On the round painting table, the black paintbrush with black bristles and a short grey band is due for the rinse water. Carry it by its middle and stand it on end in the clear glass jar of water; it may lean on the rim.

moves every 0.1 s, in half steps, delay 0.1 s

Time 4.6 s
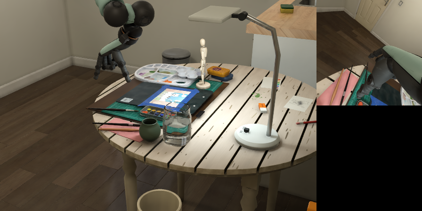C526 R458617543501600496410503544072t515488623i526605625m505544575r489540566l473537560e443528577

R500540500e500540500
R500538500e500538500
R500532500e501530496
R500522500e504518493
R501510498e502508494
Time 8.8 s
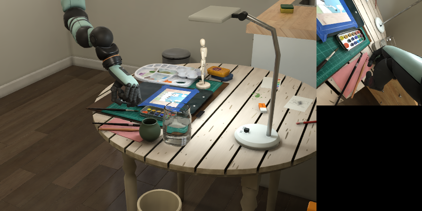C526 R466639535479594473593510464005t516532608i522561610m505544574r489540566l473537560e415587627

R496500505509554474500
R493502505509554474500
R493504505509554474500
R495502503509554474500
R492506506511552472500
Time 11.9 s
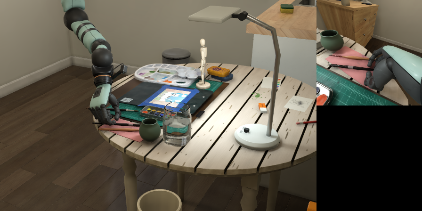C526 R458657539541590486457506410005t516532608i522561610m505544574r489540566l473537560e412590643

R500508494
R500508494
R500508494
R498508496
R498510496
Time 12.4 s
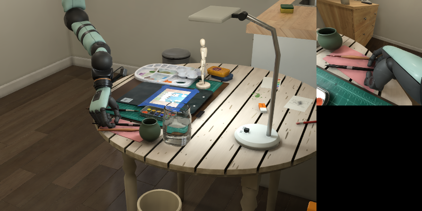C526 R458659537541590486457506410005t516532607i522561610m505544574r489540566l473537560e412590642

R500500503t499500501
Rt499500502
hold
hold
hold
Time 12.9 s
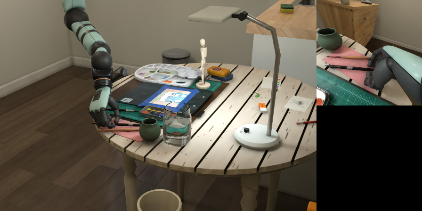C526 R458658537541590486457506410005t516532608i522561610m505544574r489540566l473537560e412590642

hold
Rt500501501i500498500
R500504503t500504500i500495500
Rt500504500
Ri500495500
Rt499502501i499495500
Rt499502501i499495500
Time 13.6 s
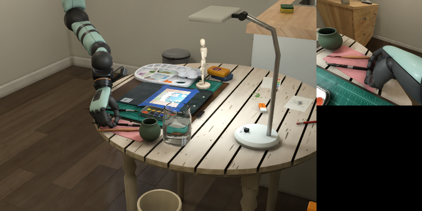C526 R458659538541590486457506410000t516535608i522556610m505544574r489540566l473537560e412590642

Rt499499500i500499499
Rt500503499i500496498m500500499r500500499l500500499
R499502502t500504498i500495497m500500497r500500497l500500498
R499496502l500500497
R500490500t500505498m500500497r500500497
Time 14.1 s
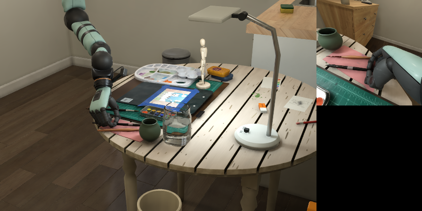C526 R458658538541590486457506410000t516535608i521553609m505544573r489540565l473537559e412590642

R500478500t501506498i500495497m500500497r500500497l500500498
R500468500m500500497l500500498
R500462500t501504499i500497499m500500497r500500497l500500498
R501458498i500497498m500500497r500501498l500501498
R498460499
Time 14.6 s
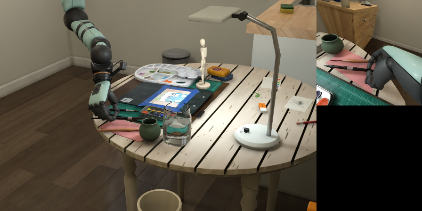C526 R458652538541590486457506410000t515536608i521552610m505544568r489540560l473537555e412590643

R500468500r500501499
R500484500
hold
R500500500
hold
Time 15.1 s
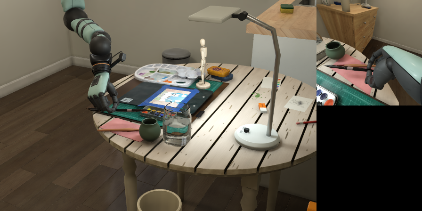C526 R458645538541590486457506410000t515536609i521552609m505544566r488541559l473538554e411590644

R501496498
R503482497496496505500
R508464494491490511500
R515446492489484517500
R520434486487480521500
R524430481485478524500
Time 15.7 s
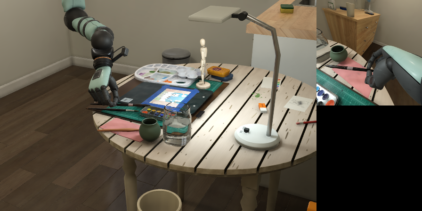C526 R459638536535592484464498407000t515536609i521552609m505544566r488541559l473538554e412590643

R527428478483478523500
R529432478483478523500
R532434475484476525500
R533436473484476525500
R535440472484478525500
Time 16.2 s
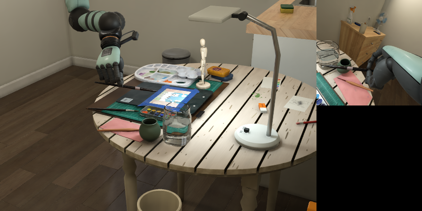C526 R466619530518595475488477403000t515536609i521552609m505544566r488541559l473538554e419589637

R536446470485478524500
R540450468483476523500
R539456467482476524500
R540460466482478524500t501504498i500496498l500501499
R541464464483478523500
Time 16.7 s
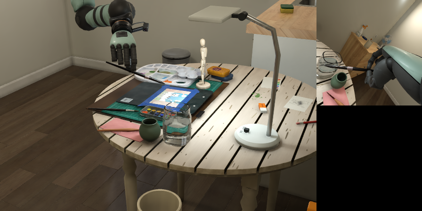C526 R476604521503593463516463409000t515536609i521552609m505544566r488541559l473538554e427586629

R543468465485476524500
R541476467485476524500
R541480464483478523500
R540488466483478523500
R540494466483476523500
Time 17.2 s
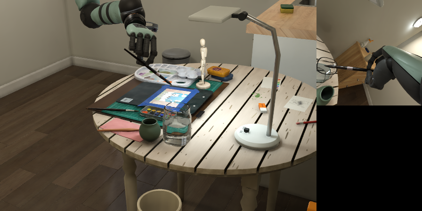C526 R487596511491585448544457421000t515536609i521552610m505544566r488541559l473539553e434582622

R539502467483476523500
R537506469483478523500t501505498m500501499r500501499
R533510473486480520500t501506497i499495497m500501498l500501499
R527514478487484515500i499494497m500501498r500501498
R517514483491488511500t501507497i499493496m500500498l500501498
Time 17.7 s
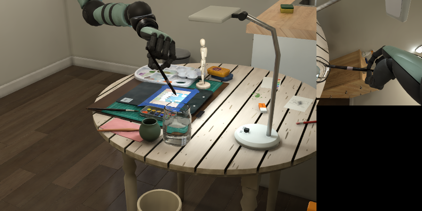C526 R497596501486574434568459440000t515536609i521552610m505544565r488542558l472539553e437578616

R512510489494492508500t502506497i500494496m500500498
Rt502504498i500497498m500500499
R502502501500498500500t501503498m500500501r500500501l500500501
Rl500499502
Rm500500502r500499502
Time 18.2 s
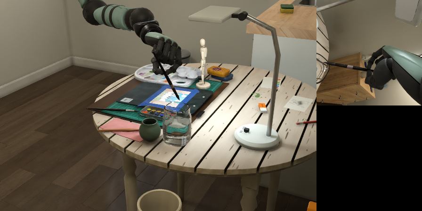C526 R500598498486569429575460447000t515536608i521552610m505545563r488543557l472540551e438577614

R500500500499498502500
R504502501495496506500
R510506503491492511500
R518512507489486517500
R521516510486484520500
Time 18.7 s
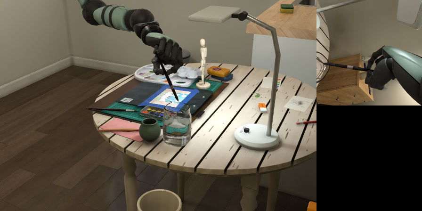C526 R502598499486565425580463452000t515536608i521552610m505545565r488542558l472539553e437578615

R524522512483482520500
R525530514482480521500
R524542512482480524500
R525550511483480523500
R519556508486484517500
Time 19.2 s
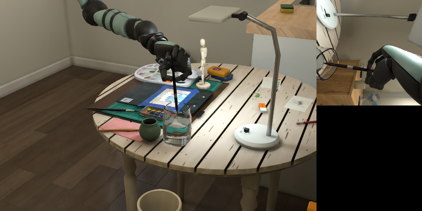C526 R508605501488551415592474471000t515536608i521552610m505545565r488542558l472539553e437578616

R513560503491490511500
R507558498496494505500
R504550495
R498542496
R498530496
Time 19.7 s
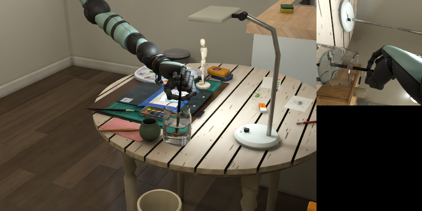C526 R511621502491543410596480481000t515536608i521552610m505545565r488542558l472539553e440576612

R498520496
R500510497
hold
hold
Rt501503499
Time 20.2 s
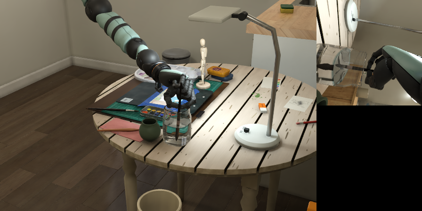C526 R511625501491543410596480481000t515536608i521552610m505545565r488542558l472539553e441574611

Rt501501499i500499499
Rt500499500i500501500
hold
Rt500499500i500501500
Rt500499500i500502500
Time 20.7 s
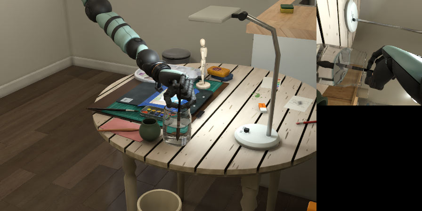C526 R511625501491543410596480481000t515535608i521553610m505545565r488542558l472539553e441574611

Rt500495500i501507500m500499504r500499504l500499503
Rt500494500i501509500m500500506r500499505l500499504
Rm500500506r500499505l500499505
Rt500499500m500500505r500499504l500499504
hold
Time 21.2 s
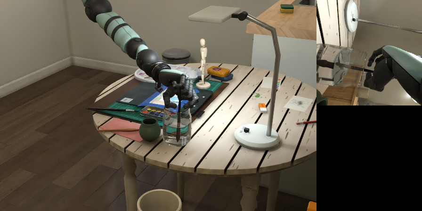C526 R511625501491543410596480481009t515529608i522562609m505544572r489540564l473538558e441574611

R500500506t500498500i500504500
R501496514500500503500t501494501i501507500
R502488525t500491501i501510500m500500501
R503478534500500500500t500490501i501510500
R504466545t500491501i501508500
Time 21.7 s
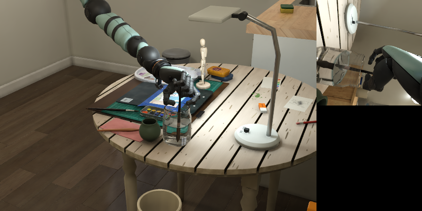C526 R511623505491543410596482481019t515523609i523571610m505544574r489540566l473537559e440577614

R504454554t500495500
R506450555
R504450551t500499499
R502456541
R502466531
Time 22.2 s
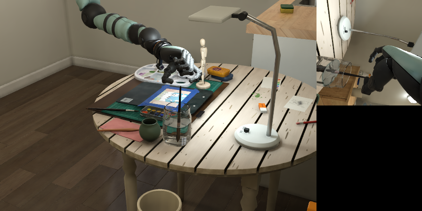C526 R513610519491543410596481481029t515516609i524577610m505544574r489540566l473537559e433583627

R501478517
hold
R500498500
hold
hold
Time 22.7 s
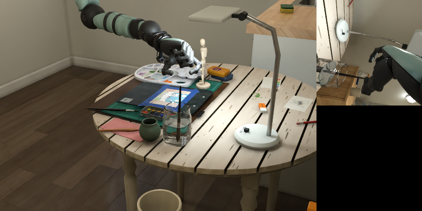C526 R513607522491543410596481481030t515516608i524577610m505544574r489540566l473537559e432585630

hold
hold
hold
hold
hold
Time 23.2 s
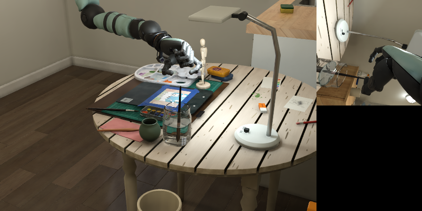C526 R513607522491543410596481481030t515516608i524577610m505544574r489540566l473537559e432585630

done
